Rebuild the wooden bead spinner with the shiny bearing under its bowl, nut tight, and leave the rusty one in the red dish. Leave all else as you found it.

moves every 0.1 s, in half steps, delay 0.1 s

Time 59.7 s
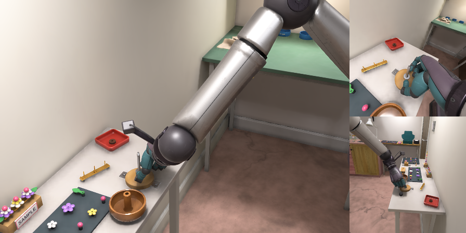C530 R479652442453588506514500599017t517525607i517569608m506544574r490540565l478540558e557545437

R526476497l500499501
R518486499
hold
Rl501500501
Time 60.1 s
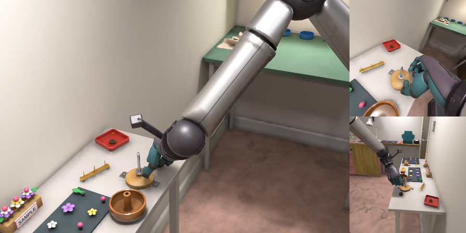C530 R483648441453588506514500599016t517525607i517569608m506544574r490540566l478539559e560541437

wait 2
Rt500499501i500501502
Rt500494508i498508510
Rt500481516i497522516
Rt501471515i499529512
Rt499471507i501522505
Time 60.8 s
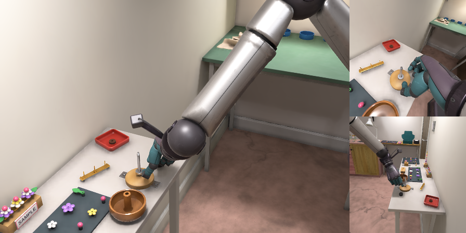C530 R483648442454588506514500599029t518517616i515580620m506544574r490540566l479539560e561541437

Rt498483501i501512500
Rt497492499i500506499
hold
hold
